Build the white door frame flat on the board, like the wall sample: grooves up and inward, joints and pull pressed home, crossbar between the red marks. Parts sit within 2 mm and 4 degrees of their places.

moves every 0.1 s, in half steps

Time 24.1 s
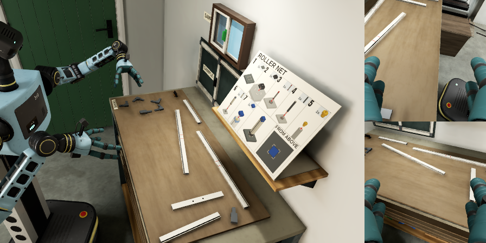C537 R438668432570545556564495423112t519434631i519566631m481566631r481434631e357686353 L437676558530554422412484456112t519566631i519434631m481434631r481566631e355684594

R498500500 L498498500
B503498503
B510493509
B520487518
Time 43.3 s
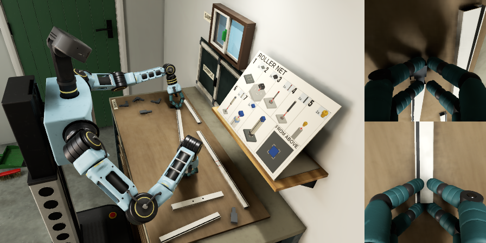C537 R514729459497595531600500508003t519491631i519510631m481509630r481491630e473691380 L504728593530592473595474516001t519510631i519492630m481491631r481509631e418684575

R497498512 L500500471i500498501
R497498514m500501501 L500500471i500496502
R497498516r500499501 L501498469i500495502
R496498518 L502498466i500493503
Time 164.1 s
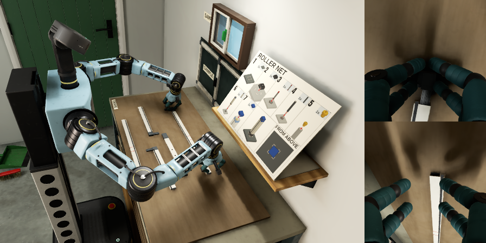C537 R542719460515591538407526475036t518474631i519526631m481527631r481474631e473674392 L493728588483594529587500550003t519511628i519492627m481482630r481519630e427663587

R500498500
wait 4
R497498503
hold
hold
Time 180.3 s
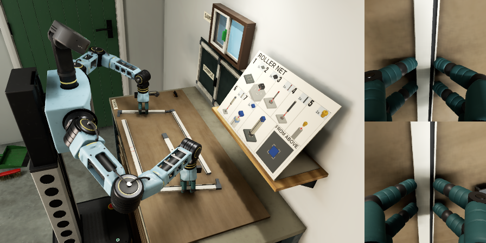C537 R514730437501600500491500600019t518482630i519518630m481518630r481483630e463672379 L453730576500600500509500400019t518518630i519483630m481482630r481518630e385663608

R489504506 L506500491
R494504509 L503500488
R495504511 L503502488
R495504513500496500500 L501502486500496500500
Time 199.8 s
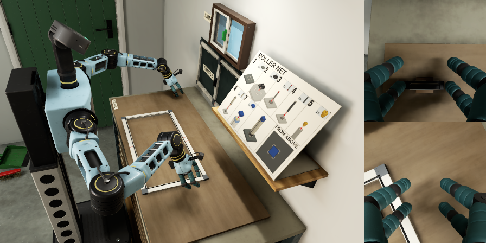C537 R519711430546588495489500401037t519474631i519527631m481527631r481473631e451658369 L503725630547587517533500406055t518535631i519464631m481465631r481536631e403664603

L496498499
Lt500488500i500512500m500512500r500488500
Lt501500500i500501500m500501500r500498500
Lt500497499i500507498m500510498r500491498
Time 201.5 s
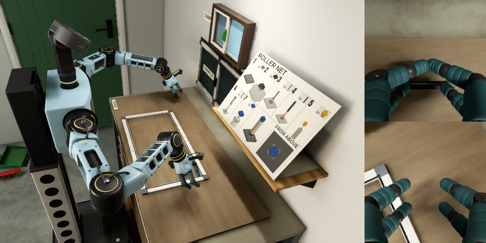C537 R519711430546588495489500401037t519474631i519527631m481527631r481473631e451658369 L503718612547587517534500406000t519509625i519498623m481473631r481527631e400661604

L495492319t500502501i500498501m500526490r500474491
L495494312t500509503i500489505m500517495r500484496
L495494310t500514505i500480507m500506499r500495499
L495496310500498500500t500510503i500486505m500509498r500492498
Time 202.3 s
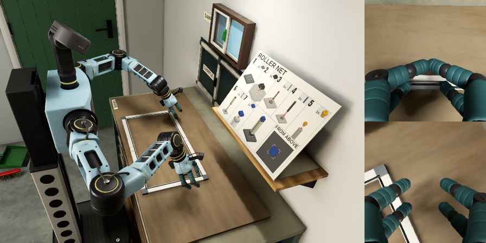C537 R520711430546588495489500401037t519474631i519527631m481527631r481473631e452659369 L503717554547586518535501406000t519509625i519498623m481473631r481527631e417660596

L494494314498500500500t500499500i500502499m500531487r500470488
L494494314t500506502i500493503m500521493r500479493
L494494314t500512504i500484506m500511497r500489497
L494498314t500515505i500478507m500503499r500497500
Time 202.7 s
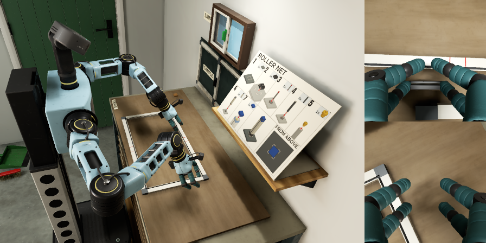C537 R520711430546588495489500401037t519474631i519527631m481527631r481473631e452659369 L503716525547586518535501406013t519517628i519489627m481473631r481528631e432660581

L494502316498498500500t500503501i500494502m500516495r500484496
L493516328t500488496i500515494m500529489r500471490
L493526347t500482493i500525488m500535485r500465485
L493530386i500520490
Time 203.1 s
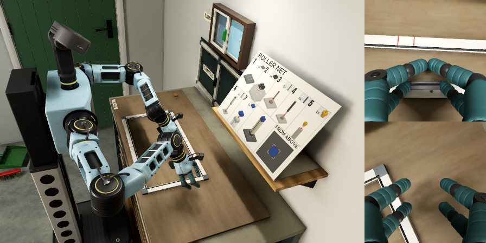C537 R520711429546588495489500401037t519474631i519527631m481527631r481473631e452659369 L502718499546587518536500407000t519509625i519497623m481473630r481527631e443662560

L495526423t500495498i500508496
L497518460t500503501i500497502m500526491r500474491
Lt500509504i500489505m500516496r500484496
Lt500514505i500480507m500506499r500494499
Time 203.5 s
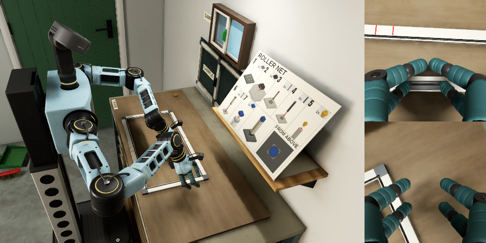C537 R520711430546588495489500401037t519474631i519527631m481527631r481473631e452659369 L502721492547587518536500407007t519515628i519492626m481473631r481527631e445665551

Lt500510503i500485505m500509498r500491498
Lt500496498i500504498m500523493r500478493
Lt500483493i500523489m500535485r500465485
Li500523489
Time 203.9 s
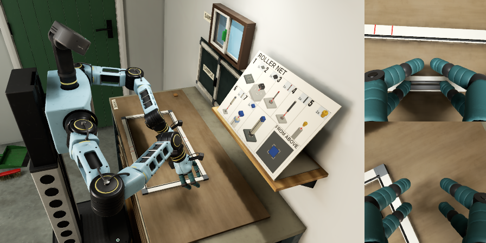C537 R520711430546588495489500401037t519474631i519527631m481527631r481473631e452659369 L502722491547587518536500407000t519510625i519495624m481473631r481527631e445665551

Lt500491496i500514493
L497498503t500499500i500502499m500530488r500469488
Lt500506502i500493503m500521493r500479493
Lt500512504i500484506m500511497r500489497
Lt500515505i500478507m500503500r500497500
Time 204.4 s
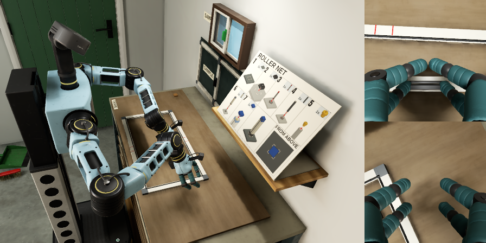C537 R520711430546588495489500401037t519474631i519527631m481527631r481473631e452659369 L502721492547587518536500407007t519514627i519492625m481473631r481528631e445665551

Lt500503501i500494502m500516496r500484496
L498500502t500489496i500515493m500529489r500471489
Lt500482493i500526488m500535485r500465485
Lt500487495i500520490
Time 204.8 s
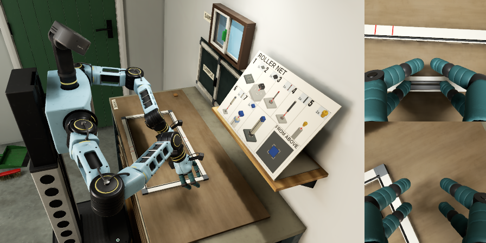C537 R520711430546588495489500401037t519474631i519527631m481527631r481473631e452659369 L502722492547587518536500407000t519511626i519495623m481473631r481527631e445665551

Lt500495498i500508496
Lt500501501i500499501m500529489r500471489
Lt500507503i500491504m500519494r500481494
Lt500513504i500482507m500509498r500491498
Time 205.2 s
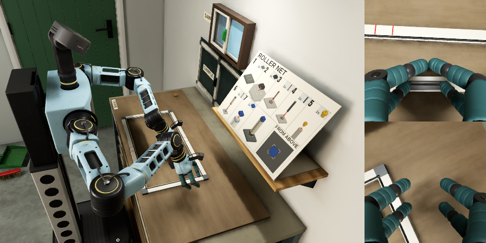C537 R520711430546588495489500401037t519474631i519527631m481527631r481473631e452659369 L502722492547587518536500407004t519513627i519493625m481473631r481528631e445665551

L497500503i500483506m500507499r500493499
L499502506t500498499i500501499m500521493r500479493
L499504504t500485494i500520490m500534486r500466486
L499506504t500484494i500523489m500535485r500465485
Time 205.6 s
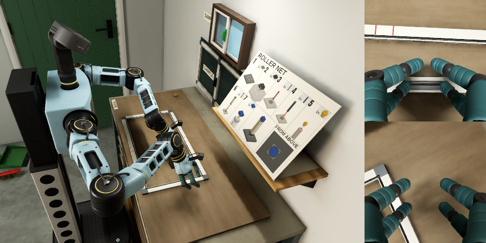C537 R520711430546588495489500401037t519474631i519527631m481527631r481473631e452659369 L502722492547587518536500407000t519511626i519495624m481473631r481527631e445665552

L498508502t500491496i500515493m500534485
L498508502t500498500i500503499m500531487r500469488
L498508502t500505502i500494503m500522493r500478493
L498506502t500511504i500485506m500512497r500488497
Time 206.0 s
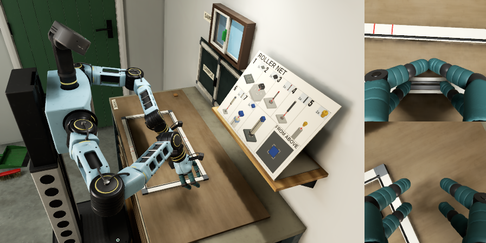C537 R520711430546588495489500401037t519474631i519527631m481527631r481473631e452659369 L502724492547587518536500407000t519512626i519495624m481473631r481527631e445665552

L498504502t500515505i500478507m500503500r500497500
Lt500505502i500492503m500514497r500486497
Lt500490496i500513494m500528490r500472490
Lt500482493i500525488m500535485r500465485
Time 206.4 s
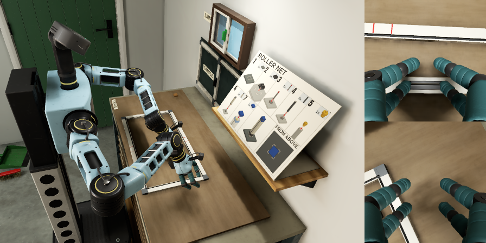C537 R519711430546588495489500401037t519474631i519527631m481527631r481473631e452659369 L502724492547587518536500407009t519514627i519490626m481473631r481527631e445666552

Li500520490
Lt500495498i500509496
Lt500503501i500497502m500526491r500474491
L498502502t500509503i500489505m500516495r500484496
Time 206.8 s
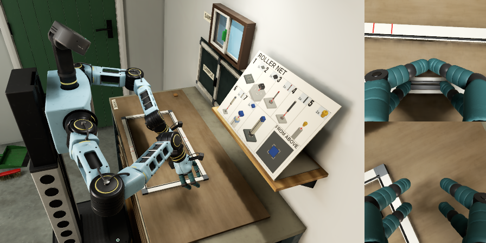C537 R520711430546588495489500401037t519474631i519527631m481527631r481473631e452659369 L502724492547587518536500407000t519511626i519496624m481473631r481527631e445666552

L498506502t500514505i500480507m500506499r500494499
L498510502t500506502i500491503m500515496r500485496
L498516502t500492497i500510495m500528490r500472490
L498520502t500484493i500522489m500534485r500465485
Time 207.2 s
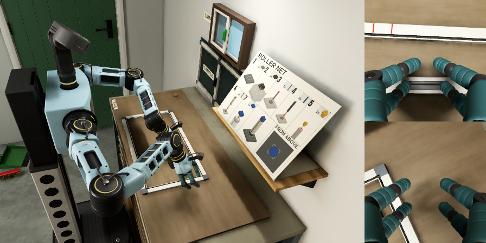C537 R519711430547588495489500401037t519474631i519527631m481527631r481473631e452659369 L502724492547586518536500407007t519514627i519491626m481473631r481528631e445666552

L498526502m500534485
L498530502t500495498i500509496
L498532502t500502501i500498501m500527490r500472490
L498532502t500508503i500489505m500517496r500482495
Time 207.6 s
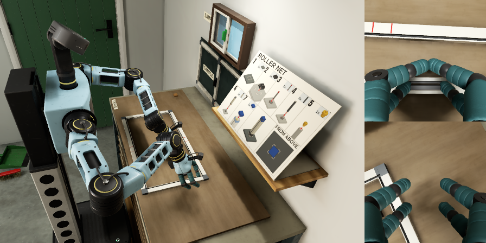C537 R519711430547588495489500401037t519474631i519527631m481527631r481473631e452659369 L502724492547586517536499407000t519511626i519497623m481473630r481528630e445666551

Lt500514505i500481507m500507500r500492499
Lt500511504m500507500
Lt500497499i500502499m500520495r500478494
L498526500t500484494i500522490m500531489r500465487
